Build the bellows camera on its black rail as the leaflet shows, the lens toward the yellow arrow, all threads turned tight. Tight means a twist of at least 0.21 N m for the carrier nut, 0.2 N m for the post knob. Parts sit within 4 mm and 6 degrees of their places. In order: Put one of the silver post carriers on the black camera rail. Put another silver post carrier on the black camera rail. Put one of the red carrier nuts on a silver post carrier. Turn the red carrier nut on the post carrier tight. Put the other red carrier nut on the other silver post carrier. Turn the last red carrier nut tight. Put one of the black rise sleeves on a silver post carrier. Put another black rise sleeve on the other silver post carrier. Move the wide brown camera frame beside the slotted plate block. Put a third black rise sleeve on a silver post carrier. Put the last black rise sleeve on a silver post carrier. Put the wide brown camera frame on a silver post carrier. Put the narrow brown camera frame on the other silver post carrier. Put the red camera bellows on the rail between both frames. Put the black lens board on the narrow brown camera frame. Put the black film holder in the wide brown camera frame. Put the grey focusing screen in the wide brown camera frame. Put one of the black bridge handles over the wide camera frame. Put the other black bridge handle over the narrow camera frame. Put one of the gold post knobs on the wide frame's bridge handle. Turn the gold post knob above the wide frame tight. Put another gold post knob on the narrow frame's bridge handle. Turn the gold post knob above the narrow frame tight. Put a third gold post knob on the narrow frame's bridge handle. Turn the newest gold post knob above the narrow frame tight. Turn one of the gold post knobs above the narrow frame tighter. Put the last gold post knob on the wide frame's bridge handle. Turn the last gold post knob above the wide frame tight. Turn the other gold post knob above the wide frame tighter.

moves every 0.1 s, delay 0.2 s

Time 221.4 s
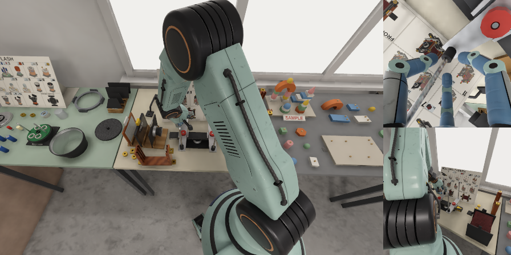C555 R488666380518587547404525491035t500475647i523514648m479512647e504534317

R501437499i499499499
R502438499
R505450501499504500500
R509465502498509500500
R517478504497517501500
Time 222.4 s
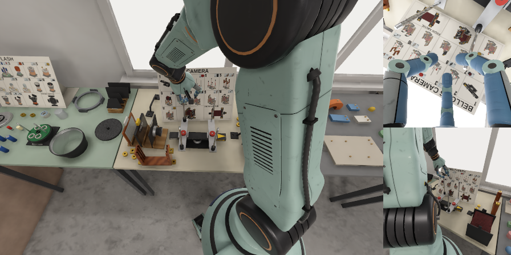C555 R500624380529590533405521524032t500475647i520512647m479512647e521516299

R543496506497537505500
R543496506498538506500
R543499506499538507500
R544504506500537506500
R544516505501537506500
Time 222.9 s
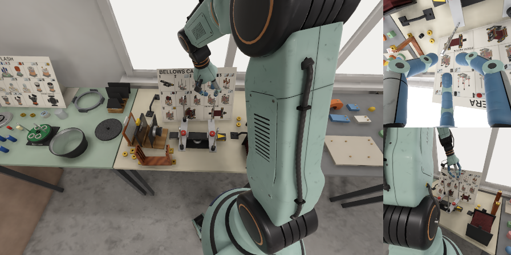C555 R525622383530595501448515584032t500475647i520512647m479512647e529519309

R544527505502537506500
R544535505503538506500
R544539505504537505500
R544540504505537504500
R543541503506537504500
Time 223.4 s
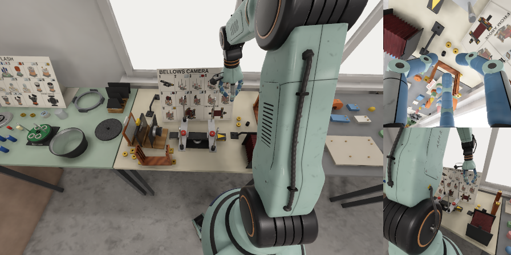C555 R549635385514598488516510598032t500475647i520512647m479512647e541526320

R543541503507537503500
R543540503507537502500
R538535503507533501500
R532530502506527500500
R523523501505520500500
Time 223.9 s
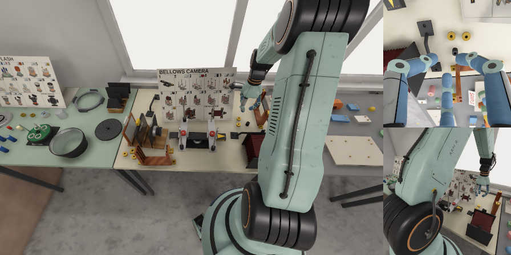C555 R571656387501600493572504569032t500475647i520512647m479512647e553534329

R515515501503514499500
R508507501502507499500
hold
hold
R499500500500500500500
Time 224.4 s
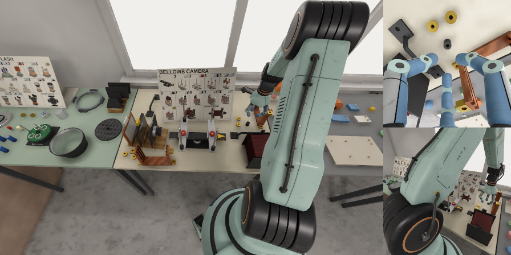C555 R582667388500600500591500541032t500475647i520512647m479512647e561539332

R500501500
R500508499
R501517499
R501526500
R500530501
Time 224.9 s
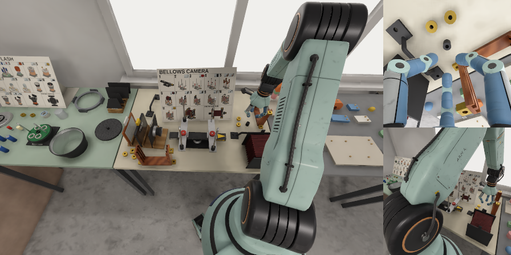C555 R582669387500600500591500541032t500475647i520512647m479512647e561540333

R499526500
R500517500
R500508500
hold
hold
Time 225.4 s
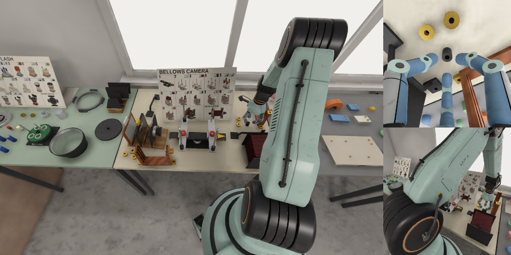C555 R582682387500600500591500541032t500475647i520512647m479512647e563548339

R500506499
R501511499
R501514500
R501515501
R500513500
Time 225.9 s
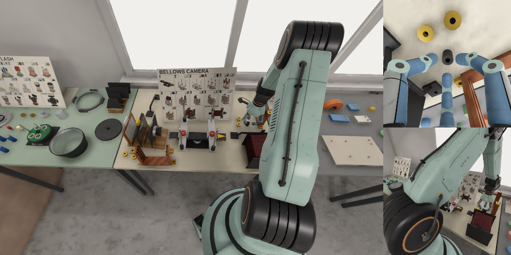C555 R582685387500600500591500541032t500475647i520512647m479512647e563550340

R499509500
R500504500
hold
R500500500
hold
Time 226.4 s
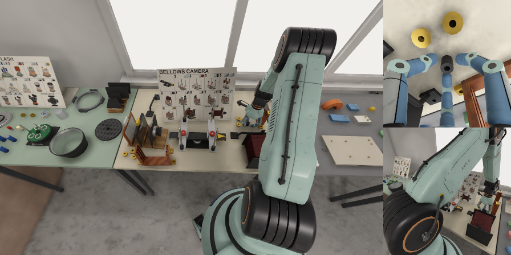C555 R583690387500600500591500541032t500475647i520512647m479512647e564554342

Rt500506500i496498500m505497500
hold
Rt500506500i496498500m505497500
Rt500506500i496498500m505497500
Rt500506500i496498500m505497500
Rt500506500i496497500m505497500
Rt500502499i498499499m502499499
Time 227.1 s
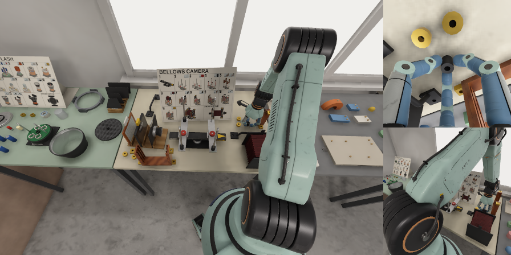C555 R582690387500600500591500541020t500483647i516509647m485509647e564554342

Rt500505497i494496497m506497496
Rt500508495i491494494m510495494
Rt500507496i491495495m509495495
hold
hold
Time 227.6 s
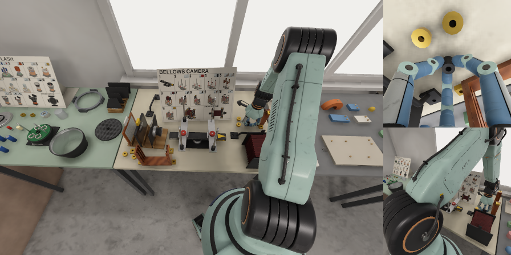C555 R582690387500600500591500541015t500486647i515508647m487507646e564554342

R500489500
R500475499
R499461499
R497453499500499500500
R488452498500496500500
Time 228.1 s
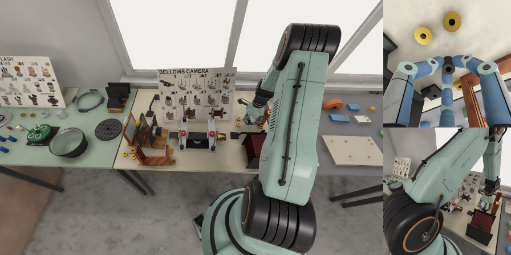C555 R582685387500600500591500541014t500486646i514509646m487507646e563550340

R477456497499494500500
R466458497499491500500
R459459496499489500500
R457460495499489500500
R456459496500488501500
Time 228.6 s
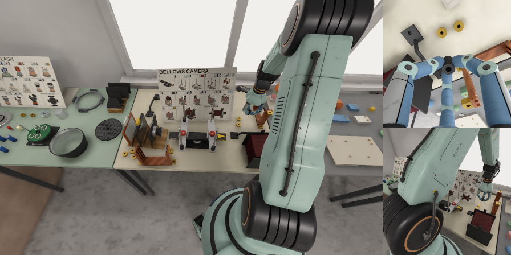C555 R573660386500600501587500549014t500486646i514509646m487507646e555533328

R456459496500488501500
R457460495499488500500
R457460495499488500500
R457460496499489501500
R460466496499490501500
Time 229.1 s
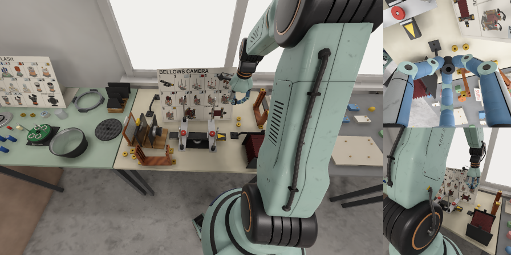C555 R549637384501600501574499567014t500486646i514509646m487507646e543521314

R465475497500491501500
R473484498500493501500
R482490499499495500500
R491496500499497500500
hold
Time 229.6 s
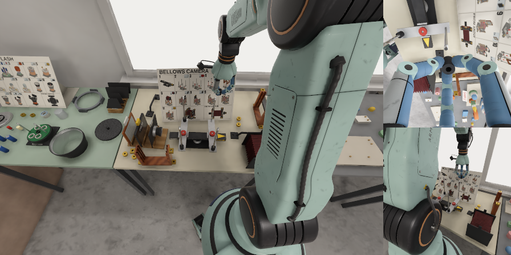C555 R529621382500600501561500579014t500486646i514509646m487507646e536516305

R500500500500500501500
hold
hold
R500502500
R500505500
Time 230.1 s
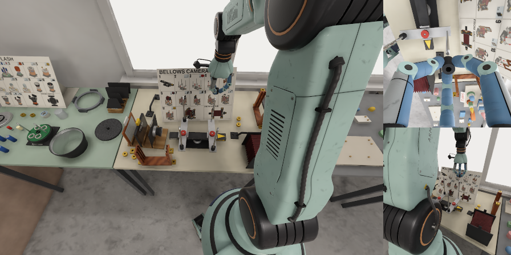C555 R527620382500600500559500581014t500486646i514509646m487507646e536516304

R500506500
R500505500
R500504500t500506498i491494495m509497496
R500505500
R500505500
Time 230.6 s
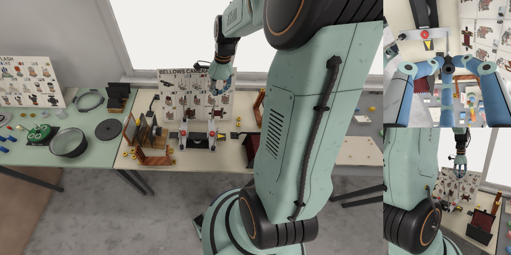C555 R527622381500600500559500581014t500486646i514509646m487507646e535516305

R500505500
R500504500
R500505500
R500505500
R500505500
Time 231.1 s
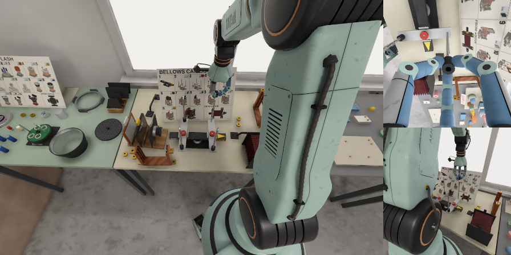C555 R527625381500600500559500581014t500486647i515508646m488508646e535517307

R500505500
R500505500
R500505500
R500504500i491496495m508495496
R500502500
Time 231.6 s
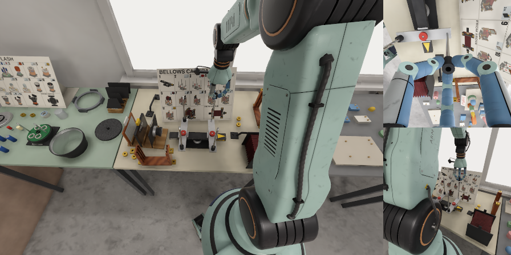C555 R527628381500600500559500581014t500486647i515508646m488508646e535518308

R500501500
hold
hold
R500507500
R500513500499500499500
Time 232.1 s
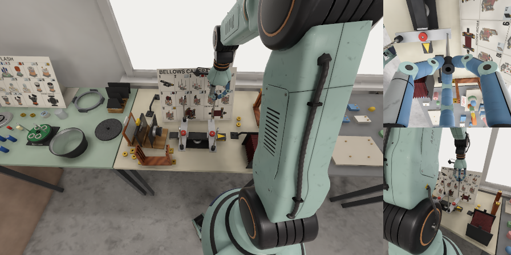C555 R527629381500600500559500581014t500486647i514509646m487507646e535518308

R500517501493500497500
R499518503487500494500
R499519504484500493500
R499517503484500493500
R499517502485500493500
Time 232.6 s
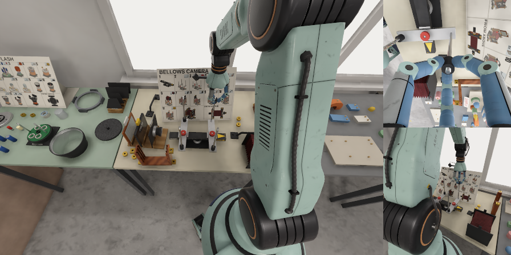C555 R527637382506599486559508580014t500486647i514509646m487507646e532526320

R499517502485500493500i493495498m509497496
R499518503485500493500
R499521502486500493500
R499526501491500496500
R500531500
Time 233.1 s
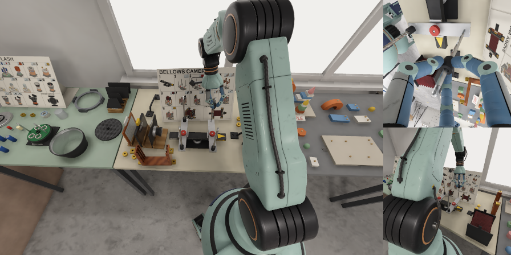C555 R526645382517591461561521577015t500485647i513508645m486507647e528540333

R500532500
R500532500i493496497m510498495
R500530500t500508496m511497495
R500528500t500506497i495497498m508498496
R500523501
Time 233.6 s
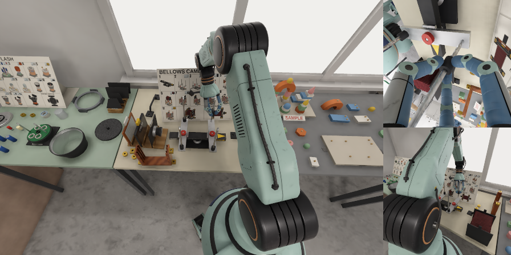C555 R526662382520587454561525575016t500485648i514508646m486507647e526555343

R500519501
R500513500
R500509500t500507497m509497496
Rm509498496
Rt500508496i494497498m510497495
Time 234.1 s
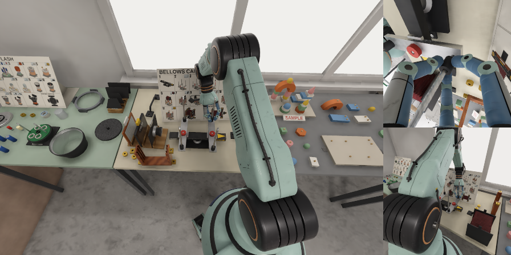C555 R526672382520587454561525575016t500485647i514508646m486507647e525560346

Ri494496498m511497495
Rt500509496i493496498
Rt500506497i495497498m508497496
Rt500502499i498499499m503499499
Rt500499500i501501500m499501500
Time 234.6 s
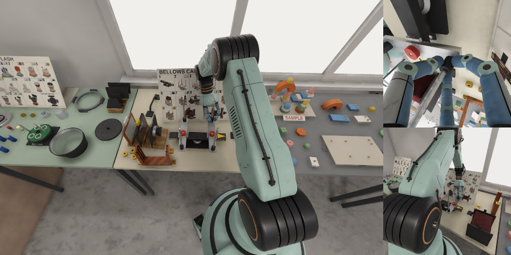C555 R526673382520587455561525575016t500485647i514508646m486507647e525560346

Rt500497500i503502500m497502500
Rt500495500i505503501m496503500
Rt500490499i509505500m493505499
Rt500493499i506503500m495503499
Ri502501501
Rm499501500
Ri501501501
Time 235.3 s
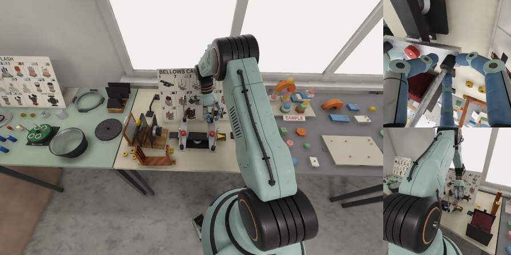C555 R526673382520587454561525575033t500475647i521512645m479512646e525560346

R500500500
Ri502501501
hold
Ri502501501
hold
R499498501t500494500i508505501m494503500
R497489506t500482500i521513500m484509500
R495480511t500473500i533520498m476514500
R495474511i520512499
R497470507i508504500
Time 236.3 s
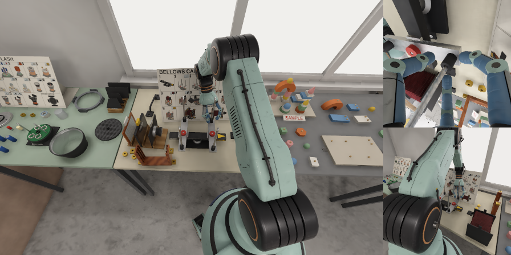C555 R526671383520587454561525575050t500467647i529517647m472516647e525560345

R499456503t500496500i499499500
R500442501
R500436500
R499438498500499500500
R495453495500497500500
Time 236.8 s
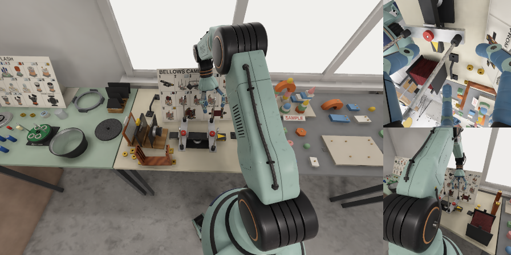C555 R524649387520587455561525575093t500446647i548528646m453527646e526550340

R489469490501493500500
R478480482503486502500
R468484472505478504500
R458487463506472506500
R452490458507467507500
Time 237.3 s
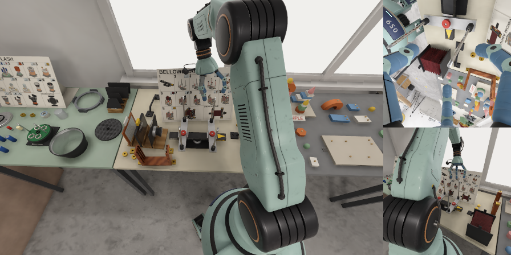C555 R519626382523589460551523583093t500446647i547527646m453527646e524536328

R451497456507466508500
R450503456505465510500
R451506457504466511500
R452510458503466512500
R455521461501469511500
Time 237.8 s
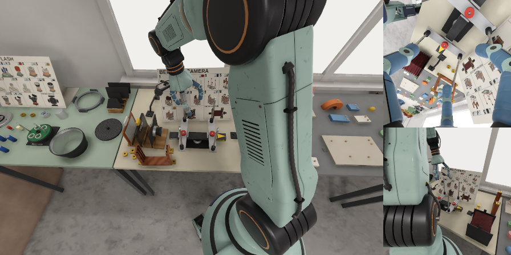C555 R494623361527596488491515599093t500446647i547527646m453527646e518519304

R458533465499471510500
R462541469498473509500
R465543471498476509500
R469540475498479508500
R474535479498482507500
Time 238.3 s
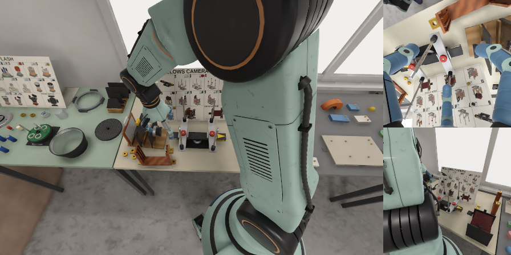C555 R470636341511599502436506577093t500445647i547527646m453527646e513517295

R481526485498487505500
R488517491499492503500
R494509496499496502500
hold
hold
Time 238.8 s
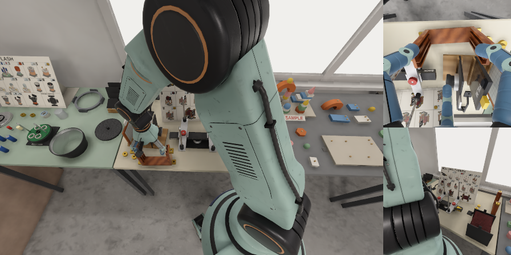C555 R457653330501600501416500554093t500445647i547527646m453527646e502523297

R500500500
R500501500
R499507499500498500500
R497515499500496500500
R497526499
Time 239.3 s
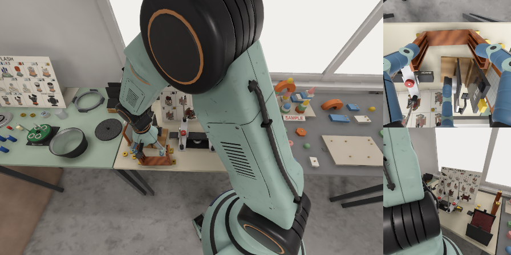C555 R456654330500600500415500553093t500445647i547527646m453527646e502523298

R499535500
R500540500
R500542500
R500537500
R500531500
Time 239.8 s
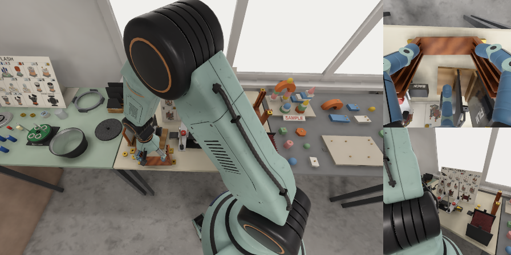C555 R456671329500600500413501550093t500445647i547527646m453527646e494531303

R500523500
R500515500
R500507500
R500502500
hold
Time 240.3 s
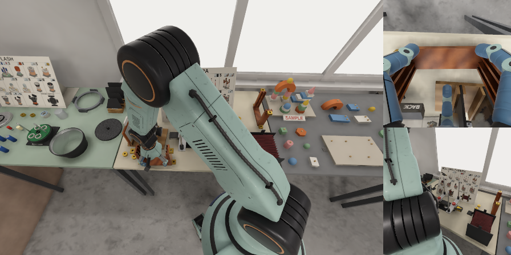C555 R456685329500600500414500550093t500445647i547527646m453527646e486542309

hold
R500501500
R500503500
R500504500
R501504500
R501504499
R500505499
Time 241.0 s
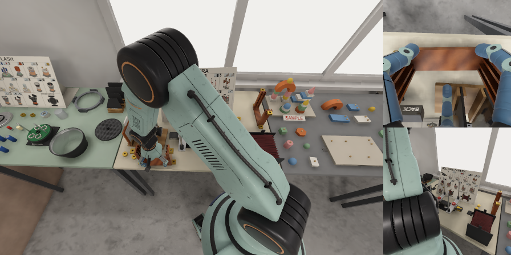C555 R456686329500600500414500550093t500445647i547527646m453527646e486543309

R500505500
R500505500
R500505500
R500505500
R500505500
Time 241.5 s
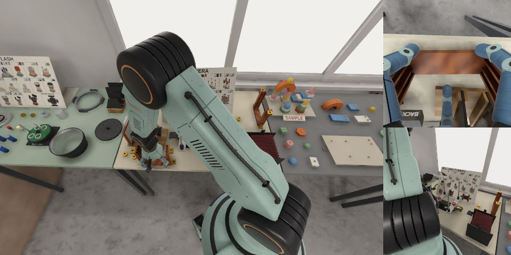C555 R456688329500600500414500550093t500445647i547527646m453527646e485545310

R500505500
R500505500
R500506500
hold
R500500500
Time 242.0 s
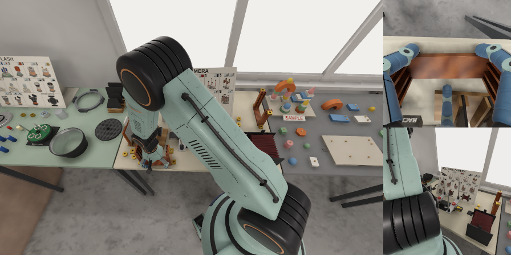C555 R456691329500600500414500550093t500445647i547527646m453527646e483547311

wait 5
Rt500504500i496498500m503498500
Rt500505500i495497500m505497500
Rt500505500
Rt500505500i495497500m505498500
Rt500505500i495497500m504498500
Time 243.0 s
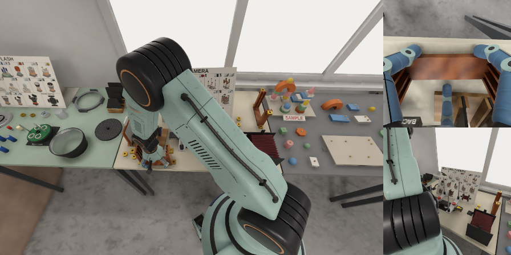C555 R456692329500600500414500550086t500449647i544526646m456525646e483547311

Rt500505500m504497500
Rt500505500i495498500m504497500
Rt500499500i496498500m504497500
Ri496498500m504498500
Ri496498500m504498500
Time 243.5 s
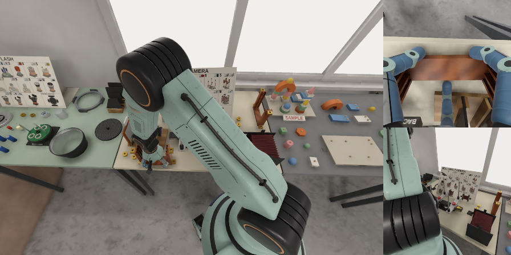C555 R456692329500600500414500550073t500455647i539522646m462521646e483547311

Ri495498500m504498500
Rm504498500
Ri495498500m504498500
Rm504498500
Ri499500500m500501500
Rt500505500i494497499m506497499
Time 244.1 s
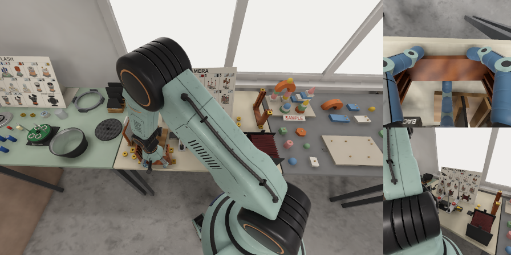C555 R456692329500600500414500550068t500453647i536520647m467519647e483547311

Rt500511498i487493497m512493496
Rt500515497i482490495m518490494
Ri484494495m517490494
Rt500512498i484496496m520488494
Rt500510498i486499497
Ri486500497
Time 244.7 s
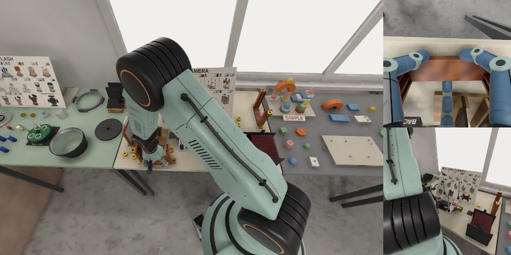C555 R456692329500600500414500550055t500462645i530511645m468518646e483547311

Ri486501497
hold
R500501500t500507498i486503497
R500502500501500500500
R500503500502500499500
R500504500i485504497m520487493
R500504501501500499500
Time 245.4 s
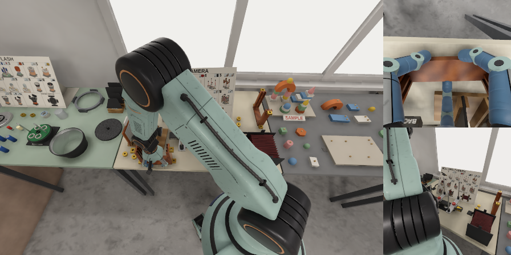C555 R456692329500600502414499550053t500464645i528511645m468519647e483547311

hold
R500503501500500500500i485506497
hold
hold
R500495501
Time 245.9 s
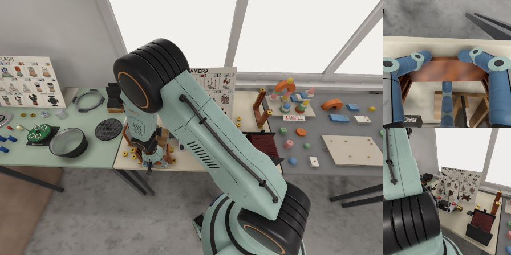C555 R456692329501600503413499550053t500465645i528511645m468519647e482547310

R501484501500500500500
R501468502500499500500t500507498i488496496m522488492
R502456501500498500500
R503449501500497500500
R503447502500497500500
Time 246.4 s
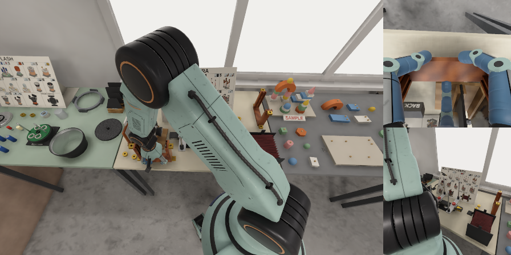C555 R456682329501600503413499549052t500465645i527511645m466519647e486542308

R504446503500497499500t500506499i488501497m521488493
R503445503500497499500
R503446502499497500500
R503446502500496500500
R503446503500496499500i487502497m521487493
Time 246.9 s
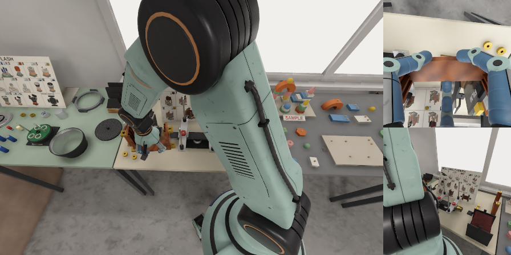C555 R458653331500600503410499544051t500466645i527509644m467519647e502524298

R504448504500495499500
R507459507500491500500
R511472511500486500500
R517483516500480499500
R522490521500474499500i488503497
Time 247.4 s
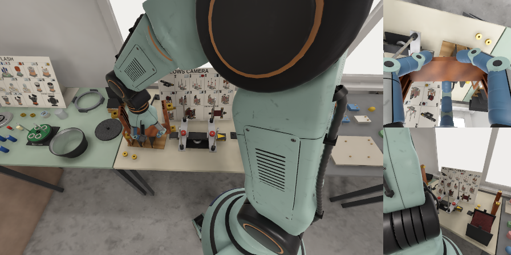C555 R461626334499600503404499529051t500466645i526509644m466518647e518513287

R524496524500470500500
R525498525501468500500
R526499525501467500500
R526499525501467500500
R526500525501468499500
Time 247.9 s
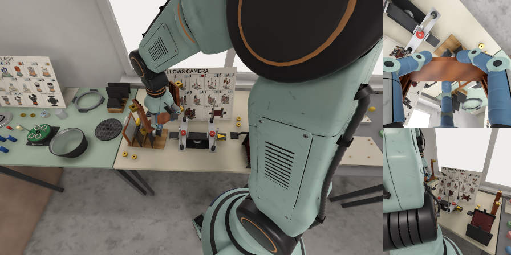C555 R473623346498600502402498479051t500466645i526510644m466518647e523512289

R526500525501467499500
R524501522501470500500i487503497
R521503519501475500500
R515503514500482499500
R510502510500487499500
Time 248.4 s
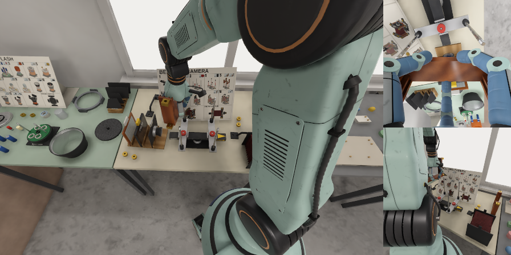C555 R487624358496600501430498428051t500466645i526510644m466518647e526513293

R505501505501493500500
hold
hold
hold
R499501500
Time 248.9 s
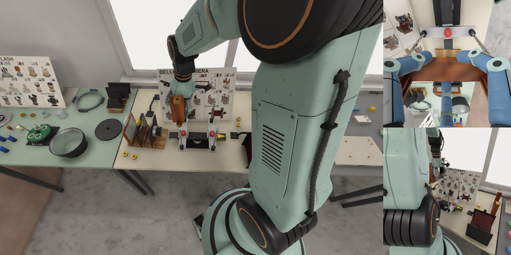C555 R491625362496600501443498418051t500466645i526510644m466518647e526514296

R499502499500499500500
R499503498i487504497
R498503498500499500500
R499504499
R500505500i490498496m523488492
